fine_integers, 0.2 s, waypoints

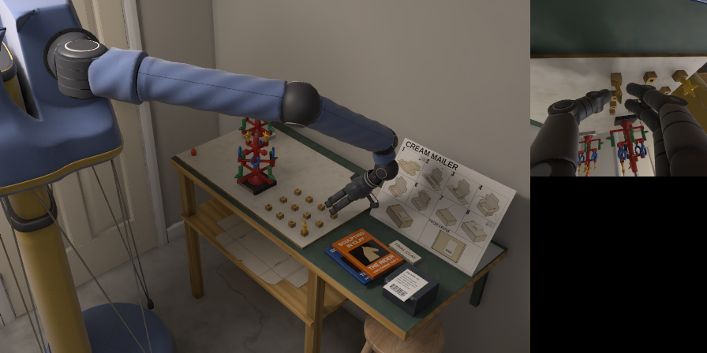R 801 -425 67, -28 53 -80, -96 -22 19, 22, tips 0 -23 177, 15 22 178, -15 22 178. Base. Camera -224 -1682 1300, 42 71 -57, 86 -51 -1
80066,-42518,6749,-21185,17933,8592,2229,0,-2324,17690,1517,2157,17807,-1517,2153,17792,0,0,0

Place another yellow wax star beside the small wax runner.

80060,-42515,6725,-21185,17935,8597,1663,0,-1824,17690,1517,1757,17807,-1517,1753,17792,1,2,0
